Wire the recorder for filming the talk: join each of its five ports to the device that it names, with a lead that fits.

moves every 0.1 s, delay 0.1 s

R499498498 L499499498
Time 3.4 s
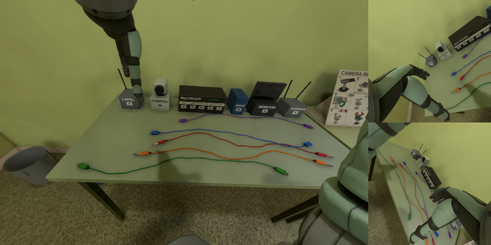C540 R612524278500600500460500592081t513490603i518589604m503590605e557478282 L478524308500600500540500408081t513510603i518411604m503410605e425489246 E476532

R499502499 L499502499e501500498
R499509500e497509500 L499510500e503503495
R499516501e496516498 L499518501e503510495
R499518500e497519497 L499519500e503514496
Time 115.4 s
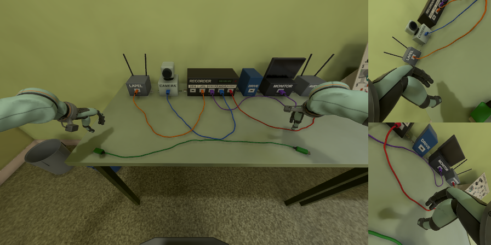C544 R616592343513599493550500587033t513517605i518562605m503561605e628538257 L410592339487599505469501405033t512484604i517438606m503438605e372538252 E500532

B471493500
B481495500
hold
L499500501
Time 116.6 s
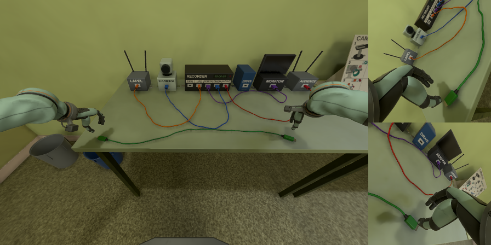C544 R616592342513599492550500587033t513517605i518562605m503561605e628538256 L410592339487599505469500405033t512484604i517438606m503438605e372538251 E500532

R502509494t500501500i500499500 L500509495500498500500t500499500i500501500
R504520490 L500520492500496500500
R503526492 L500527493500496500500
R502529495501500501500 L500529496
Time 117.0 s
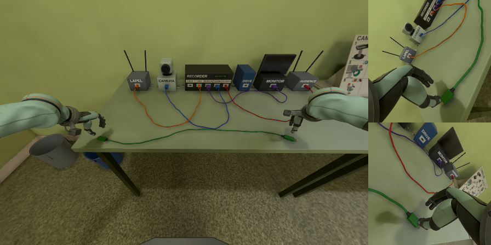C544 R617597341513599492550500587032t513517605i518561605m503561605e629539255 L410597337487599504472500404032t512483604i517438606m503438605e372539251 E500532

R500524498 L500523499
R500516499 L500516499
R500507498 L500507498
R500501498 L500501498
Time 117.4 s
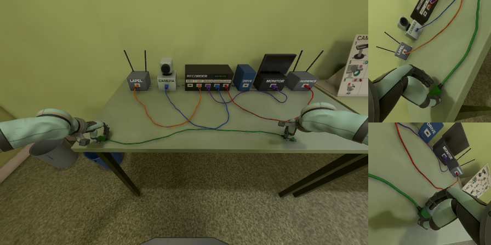C544 R618608339512599493550500587031t513517605i518561605m503561605e629542255 L410608336486599504474500403032t513483604i517439606m503438605e372543252 E500532

hold
hold
Rt500503500i500497500m500497500 Lt500498500i500504500m500503500
Rt500505500i500495500m500495500 Lt500495500i500506500m500505500
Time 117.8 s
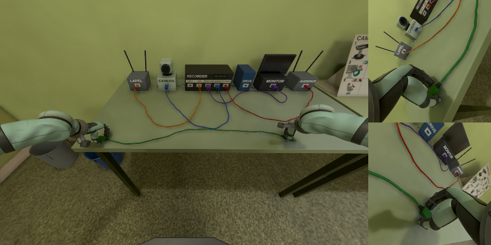C544 R618608340512599493550500587031t513518605i518561605m503561605e629543256 L410609336486599504474500404031t513483604i517439606m503438605e372543252 E500532

Ri500495500m500495500 L500498500
Rt500505500i500495500m500495500 Lt500496500i500506500m500505500
Rt500504500i500495500m500495500 Lt500496500i500506500m500505500
Rt500504500i500494500m500495500 Lt500496500i500506500m500505500
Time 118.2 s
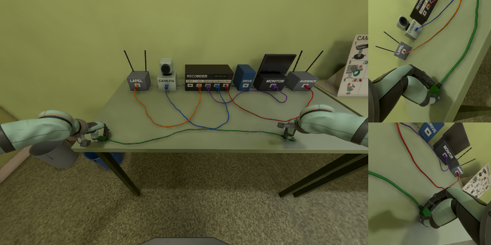C544 R618608340512599493550500587020t513523605i518555605m504556605e629543256 L410608336486599504474500404020t513478604i517446606m503444605e372543252 E500532

Rt500504500i500494500m500495500 Lt500496500i500506500m500505500
Rt500503499i499497499m500499499 Lt500501500i500501499m500505500
Rt500511497i499494498m500497499 Lt500496499i500505498m500501499
Rt501518494i499490496m500496498 Lt501488497i500509497m500502499
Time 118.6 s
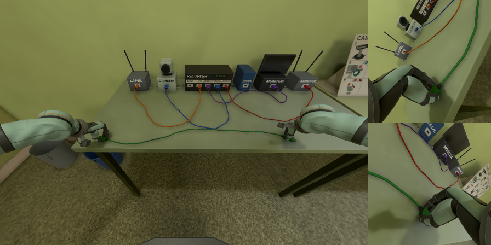C544 R618608340512599493550500587016t513524605i518552606m503553606e629543256 L410608336486599504474500404017t513478605i517449606m503449606e372543252 E500532

Rt502520493i499488495m500494497 Lt502480494i500512496m500503498
Rt502520493i499487495m500493497 Lt502479493i499513496m500505498
Li499514495m500506497
hold
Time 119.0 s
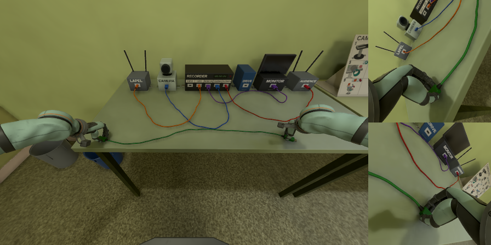C544 R618608340512599493550500587014t513526604i517552605m503552605e629543256 L410608336486599504474500404014t512475604i518449606m503448605e372543252 E500532

hold
Lm501506498
hold
hold
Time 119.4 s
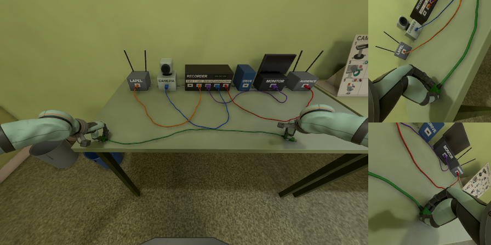C544 R618608340512599493550500587014t513526604i517552605m503552605e629543256 L410608336486599504474500404014t512475604i518450606m503449605e372543252 E500532

hold
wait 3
R498487500500499500500 L500493499
R496475500500497500500 L501486499
R490468500500491500500 L504478499500502500500
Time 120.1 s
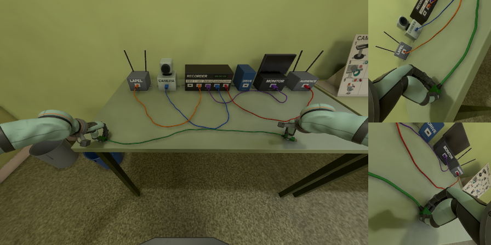C544 R617606340512599493549500587014t513526604i517552605m503552605e629542255 L410607336486599504474500404014t512475604i518450606m504448605e372543252 E500532

R484468500500486500500 L507474499500504500500
R482476500500483500500 L511474500500507500500
R481487501500482500500 L515477502500510500500
R482493501500482500500 L517484502500511500500
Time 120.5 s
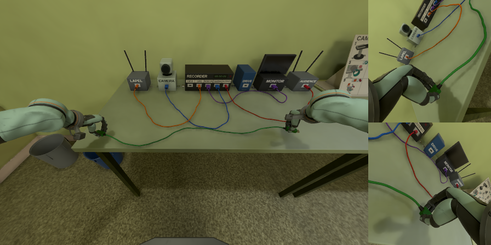C544 R611594340513599495532500595014t513526604i517552605m503552605e630538253 L413598337487599505468500405014t512475604i518450606m504448605e372540252 E500532

R482495501500482500500 L518490502500512500500
R482495500500481500500 L518493502500512500500
R482495500500481501500 L517495502500512500500
R482496500500482501500 L517496501500513499500
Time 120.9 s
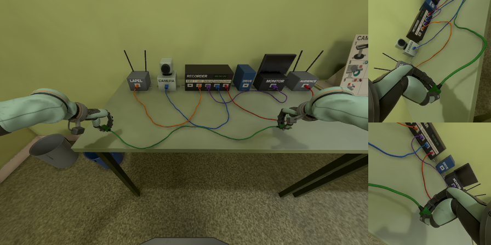C544 R602592341515599500500500600014t513526604i517552605m503552605e630537252 L422593338487599507449499414014t512475604i518450606m504448605e374540256 E500532

R482497500500482500500 L517496501500513499500
R483497501501482500500 L517496502500512500500
R483497501500482501500 L517497502500512500500
R482497500500482501500 L517497501500512500500
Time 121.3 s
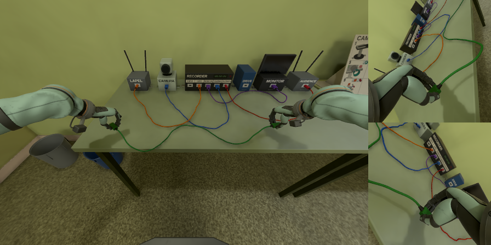C544 R595591342514599504475500597014t513526604i517552605m503552605e629538253 L429592339489599509435500424014t512475604i518450606m504448605e375542259 E500532

R482497500500482500500e496501507 L517497501500512500500t503481493
R483498500500482500500 L517497501501512499500
R483498501500482500500 L516498502501512499500
R482498501500481500500t501519494 L517498502500512500500
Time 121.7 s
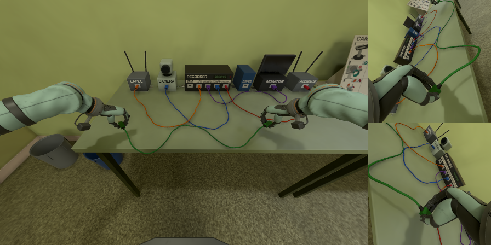C544 R587591343512599507449500586014t513526604i517552605m503552605e628539255 L437591341491599511422500438014t513475604i518450606m504448605e377544264 E500532

R482497500500481500500 L517498502500512500500
R482498500500482501500 L517498501500512500500
R483498500500482500500 L516497501500512500500
R483498500501482500500 L516497502500513500500
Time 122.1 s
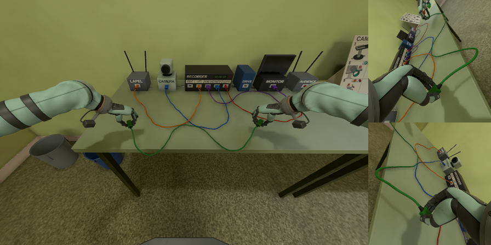C544 R579591343510599510427500568014t512526605i517552605m503552605e627542260 L445591342494599512411500453014t513475604i518450606m504449605e381547270 E500532

R483498501501482501500 L517498502500513500500e512504515
R483498501500482500500 L517499501501512500500
R483498501500482500500 L517498502501512500500
R482498500500482500500 L517498502500512500500
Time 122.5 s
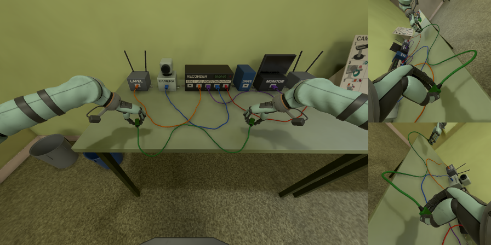C544 R571591344506599513411500545014t512526605i517552605m503552605e624545265 L452591343496599513404500472014t513475604i518450606m504449605e386549276 E500532

R482498500500482500500 L516498501500512500500
R483498500500482500500 L515498501500511500500
R483498500500482500500e486505518 L514498501500510500500
R485498500500485500500 L512498500500508500500
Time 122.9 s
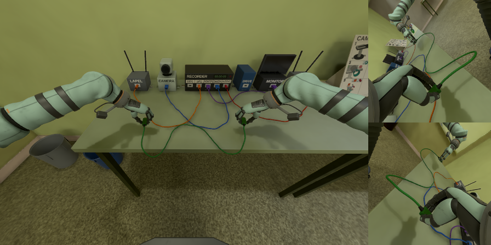C544 R563591345502599514402500518014t512526605i517552605m503552605e619549272 L460591344498599514401500490014t513475604i518450606m504449605e392551282 E500532

R489498500500489500500 L509498500501506500500
R494498499500494500500 L505498500501504500500
hold
hold
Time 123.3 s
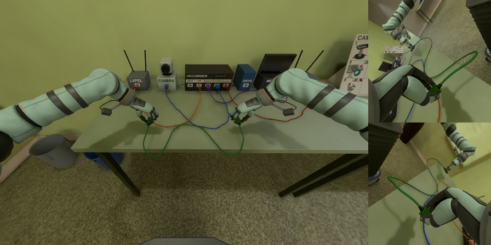C544 R559590345500599514400500500014t512526605i517552605m503552605e615550277 L464590345499599514400499500014t513475604i518450606m504449605e395552285 E500532

hold
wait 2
L499499499
hold
hold
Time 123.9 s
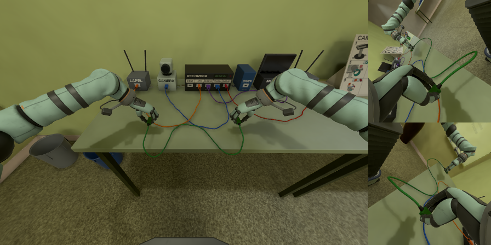C544 R559590345500599514400500500014t512526605i517552605m503552605e615550277 L464590345499599514400499500014t513475604i518450606m504449605e395552285 E500532

hold
B502499500
B508495500
R500499500 B517489500
L502500502499500500500 B526484500
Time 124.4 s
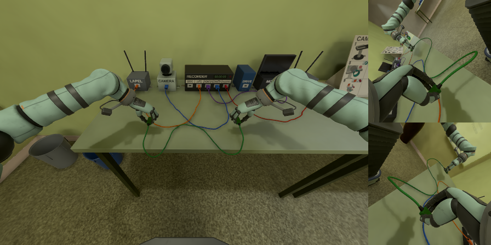C544 R559590346500599514400500500014t512526605i517552605m503552605e617550280 L464590346500599515400500500014t513475604i518450606m504449605e397553288 E500532

B534479500
B541474500
B546470500
B550468500
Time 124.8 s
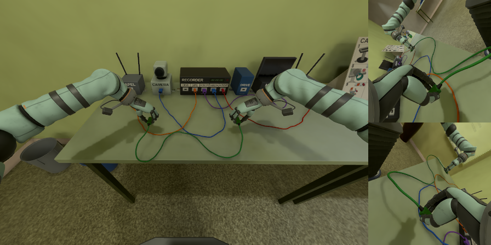C544 R559590346500599514400500500014t512526605i517552605m503552605e616550278 L464591346500599514400500500014t513475604i518450606m504449605e396553286 E500532

B554467499
B556466499
Lt504481494m500507497 B555465500
B553466500
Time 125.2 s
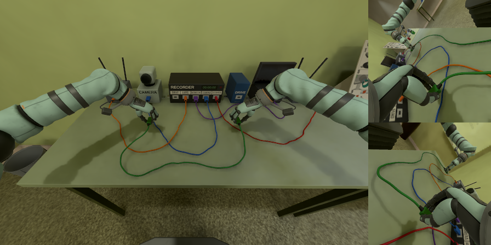C544 R559590345500599514400500500014t512526605i517552605m503552605e615550277 L464590345500599514400500500014t513475604i518450606m504449605e395552285 E500532

B551468500
R499497497501499500500 B547471500
B541474500
B533479500
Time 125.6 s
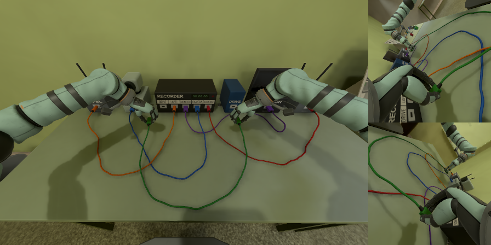C544 R558590345500599514400500500014t512526605i517552605m503552605e615549276 L463590345499599514400499500014t515476604i518450606m503450605e395552284 E500532

B526484500
Lt501480493m500505497 B518489500
B509494500
hold
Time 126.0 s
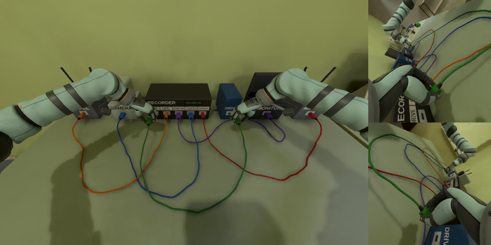C544 R558590344500599514400500499014t512526605i517552605m503552605e615549276 L463590344500599513400499500014t514476604i518450606m503450605e394552283 E500532

Rt501519493i501487496m500494499
hold
hold
hold
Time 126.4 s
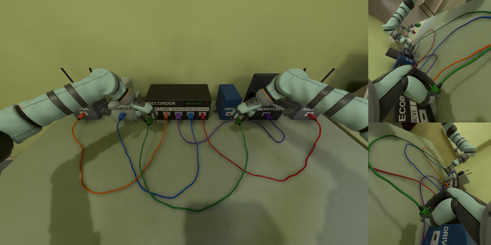C544 R559590345500599515400500500014t512526604i519551606m503553606e616550277 L464590345500599514400500500014t514476604i518450606m503449604e395552285 E500532

hold
Ri498489495m501493496
hold
hold
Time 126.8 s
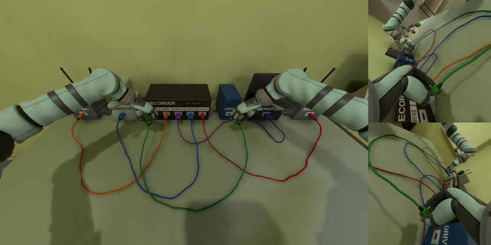C544 R558590345500599514400500500014t511526604i519551606m503553606e615550277 L464590345500599514400500500014t514476604i518450606m503449604e395552284 E500532

Lt501481493i499515494m501505498
hold
R499503504500501500500 L500503504
R498510512500503499500 L500510512500499500500
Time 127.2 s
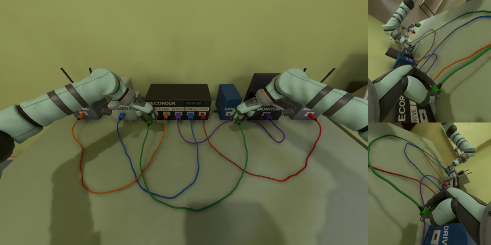C544 R558590345500599514400500500014t511526604i518552605m503553605e615550278 L464591345500599514400500500014t513476604i518450606m504449605e396553285 E500532

R497516519500504499500 L500515520
R497518524500503499500t503519493i499488496 L501517524501499500500
R499513523 L501513522
R499505518500501499500 L500505518
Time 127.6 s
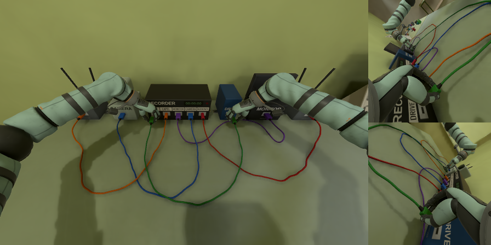C544 R558598355502599513400501504014t512526604i518552605m503553605e607555284 L464598355500599513400500499014t513476604i518450606m504449605e403557290 E500532

R499500510 L499500510
L500498503
R500498499 L500498499
hold
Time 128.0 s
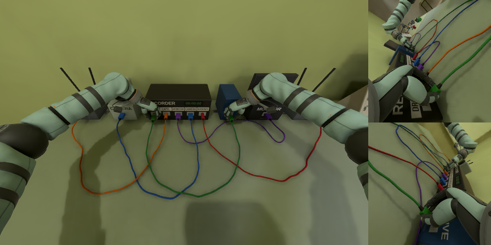C544 R557599359502599513400502505014t512526604i517552605m503553605e605555286 L464599359500599514400500499014t513476604i518450606m504449605e406558291 E500532

hold
hold
R500498500501498500500 L500498500500499501500
R500498501501497501500 L500498501
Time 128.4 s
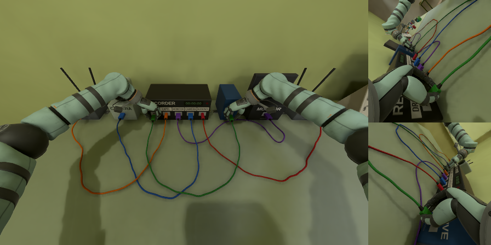C544 R557599359502599514400502504014t512526604i517552605m503553605e605555286 L464599359499599514400499498014t513476604i518450606m504449605e406558291 E500532

R500498501 L500498502
R500498502 L500498503
R500498503 L499498503
R500498504 L499499503
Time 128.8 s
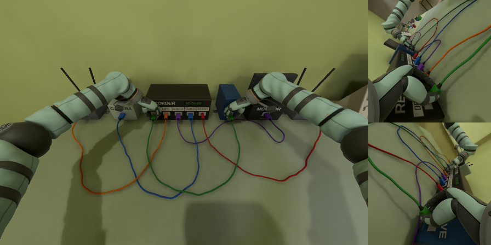C544 R557599360501599514400501502014t513526604i517552605m503553605e603556287 L464599361498599514400499498014t514476604i518450606m504449605e407557292 E500532

hold
R500499502
L500499501
hold
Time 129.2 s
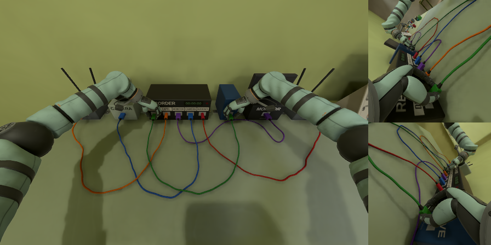C544 R557599362501599514400501502014t514526604i518553605m503553605e602556289 L464599362498599514400499498014t514476604i518450606m504449605e408558293 E500532

Lt500481494
hold
hold
hold
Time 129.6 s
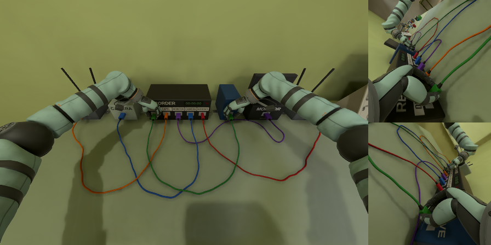C544 R557599362501599514400501502014t514526604i518553605m503553605e602556289 L464599362498599514400499498014t514476604i518450606m504449605e408558293 E500532

hold
hold
Rt499518493i500486495
hold
hold
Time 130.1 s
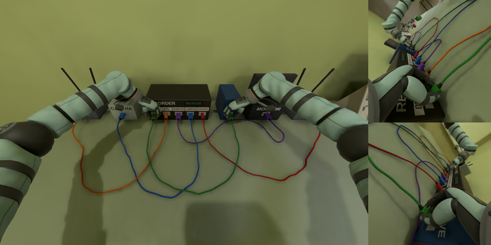C544 R557599362501599514400501502014t514526604i518552606m503553605e602556289 L464599362498599514400499498014t514476604i518450606m504449605e408558293 E500532

hold
hold
hold
hold
L500499501500501500500t500478492i499516494m500506498
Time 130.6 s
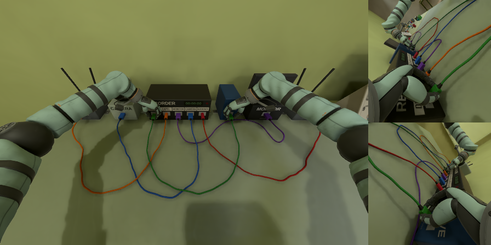C544 R557599362501599514400501502014t514526604i519552606m504553605e602556289 L464599362498599514400499498014t514476604i518450606m504449605e408558293 E500532

L499499503t500476491i499517493
L499499504500502500500t500475491
L499499504500502500500m500507497
L499500504500502500500
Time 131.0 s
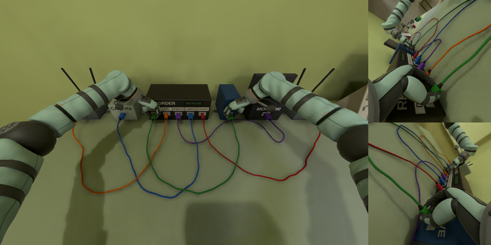C544 R558599362501599514400501502014t514526604i519552606m504553605e602556289 L464599363499599514400499500014t514476604i520450606m504449605e410558294 E500532

L499500505
L498500506500502500500
L498501506501502500500
L498501507501502500500
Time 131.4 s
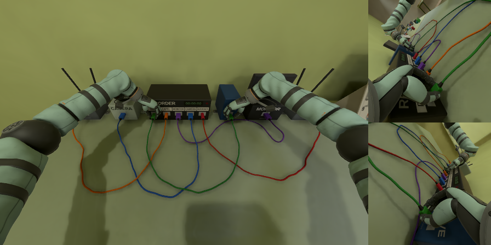C544 R558599362501599514400501502014t513526604i519552605m504553605e602556289 L463599364499599513400499503013t516475605i521450606m504449605e412558296 E500532

Lt497476490i496518492
L498500504500501501500
hold
Lt499477491
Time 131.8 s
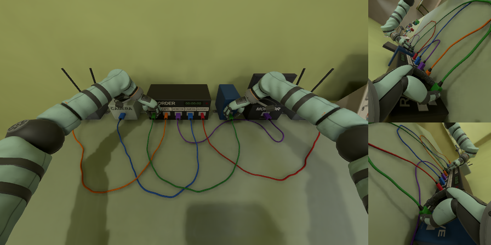C544 R558599362501599514400501502014t513526604i519552605m504553605e602556289 L463599365499599513400499505013t517474604i518449606m504449605e414558296 E500532

hold
Rt500521492i498486495m500492497 L498500504
R499499502500499500500t501523491i498484494m500491497
R500499504
R500500505500499500500
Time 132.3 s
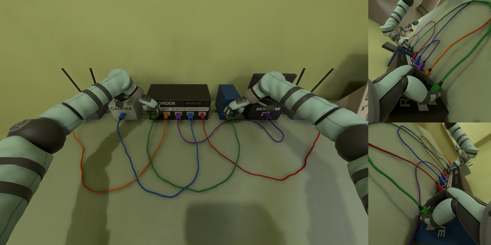C544 R558599362501599514400501501014t514526604i519552605m503553605e601556290 L463599365499599513400498506013t518474604i517449606m504449605e414558297 E500532

R500500505500498500500t500523491
R501500506
R501500506500499499500
R501500506501498499500
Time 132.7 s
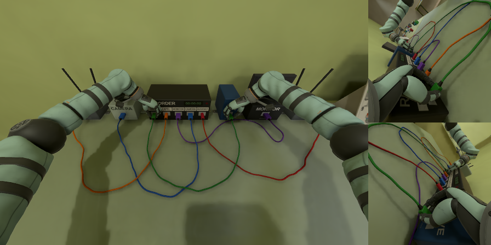C544 R558599364501599514400501498014t515526604i520552606m503553606e599556292 L463599365499599513400498506013t518474604i517449606m504449605e414558297 E500532

R501500507
R501500508500499500500t500523490i497483493
R501501507
R502500506500499500500
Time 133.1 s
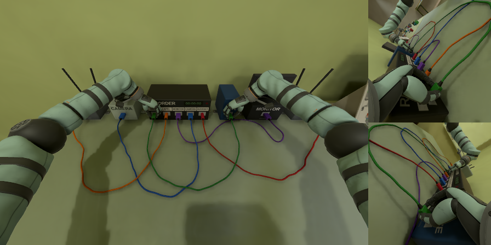C544 R558599365500599514400501496013t517527604i519553606m503553606e597557293 L463599365499599513400499506013t518474604i517449606m504449605e415558297 E500532

R502500507
R502500507501500500500
Lt497477491
hold
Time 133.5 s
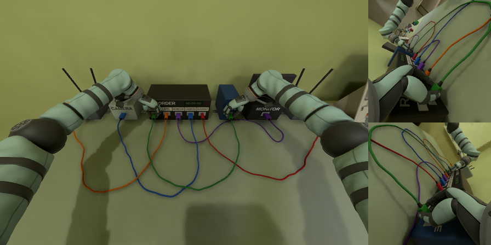C543 R558599366500599514400501494013t519528603i519554606m503553606e596557294 L463599366499599513400499506013t518474604i517449606m504449605e415558297 E500532

hold
R500500500t498511496i499490497m500495498 L498500500t498488497i500510497m500504499
R499499496t499500500i500499500m500499500 L499500497t501500500i500501500m500501500
R499499496t501499500i500501500m500501500 L499499497t501501500i500499500m500499500
Rt501499500i500502500m500502500 Lt501501500i500498500m500498500
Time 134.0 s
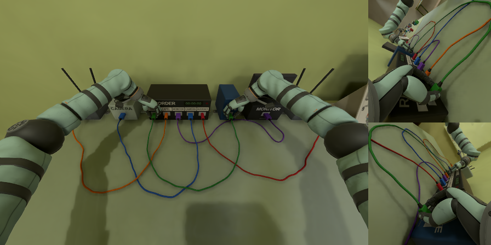C544 R558599364500599515400501494015t518527604i519554606m503553606e598557291 L463599364499599513400499505014t517475605i517448606m504448605e413558295 E500532

Rt501499500i500503500m500503500 L498499497t500501500i500498500m500497500
R499496497t500498500i500503500m500503500 L499497496t500502500i500498500m500497500
R499488494t498491500i500508499m500508499 L499489494t498508500i500490499m500491500
R500479489t496490500i499507499 L499479489500500499500t497508500i500490499
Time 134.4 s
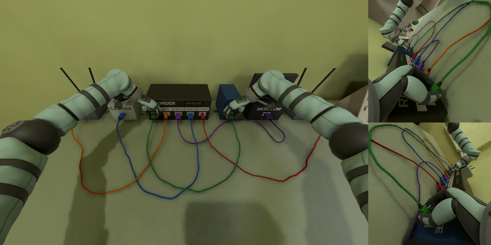C544 R558598362500599514400501495021t519524604i519557606m503557606e600555289 L463598362499599513400498505020t518477605i517445606m504445605e410557293 E500532

R504475477t495493500e519486488 L496475477t496506500i500493499
R509475466i499502500 L490475466e469487483
R517477461 L482477461t498501500
R525480461499499501500 L475480461500500499500
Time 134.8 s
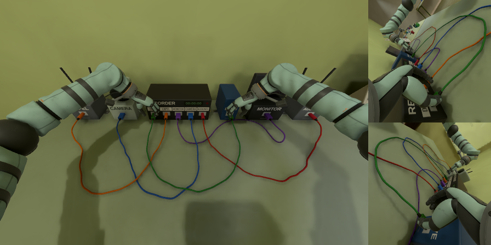C544 R560589354501599515400501495035t514516604i518563605m503563605e609550283 L461589354500599514400499505034t514484605i517437605m504437605e401553289 E500532

R529480464t499500500 L471481464t499500500
R531479467 L469480467
R531477471 L469477471
R528475474 L471476474
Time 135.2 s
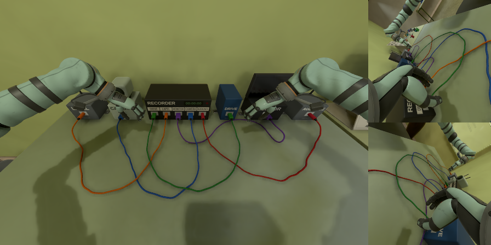C544 R572581338500599515400501494035t513516604i518563605m503563605e622545268 L449581338500599515400500505035t513484605i517437605m504437605e386547276 E500532

R523478480 L477479480
R517484486 L484483486
R509492493 L491491493
hold
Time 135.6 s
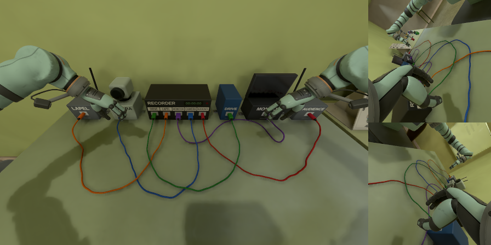C544 R582572330499599515400500494035t513516604i518563605m503563605e627539259 L439572330500599515400500505035t513484605i517437605m504437605e379542266 E500532

R500498500
hold
hold
hold
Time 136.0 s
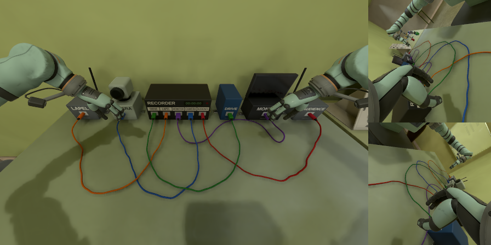C544 R583571329500599514400500494035t513516604i518563605m503563605e627539258 L438572329500599514400500505035t513484605i517437605m504437605e379541265 E500532

hold
hold
hold
hold
